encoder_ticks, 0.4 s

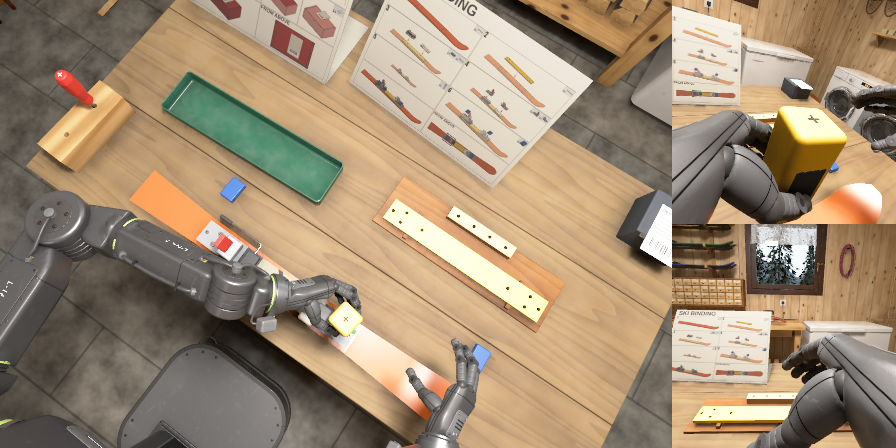R joints 56 90 -59 122 44 -23 93, 536 -310 226, 49 58 -65, 87 -34 36, 75, tips 13 -4 104, 18 83 105, 3 84 105, -10 84 102, -23 82 89. L joints 79 21 -82 103 47 -39 106, 506 -157 196, -15 -82 -55, -98 18 0, 36, tips 14 -15 105, 18 -63 105, 4 -64 105, -10 -64 103, -24 -59 92. Torso joints 651. Base. Camera 474 -145 972, 20 12 -97, 58 -81 2
2688,3067,1382,3433,2546,1792,3101,75,13,-4,104,18,83,105,3,84,105,-10,84,102,-23,82,89,2945,2290,1113,3224,2583,1606,3258,36,14,-15,105,18,-63,105,4,-64,105,-10,-64,103,-24,-59,92,651,0,0,2048

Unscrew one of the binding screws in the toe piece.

2688,3066,1381,3431,2546,1793,3100,75,13,-3,104,18,83,105,3,83,105,-11,84,102,-23,84,89,2939,2289,1107,3220,2580,1610,3258,21,14,-46,95,17,-44,100,4,-55,103,-10,-59,102,-23,-58,92,651,0,0,2048
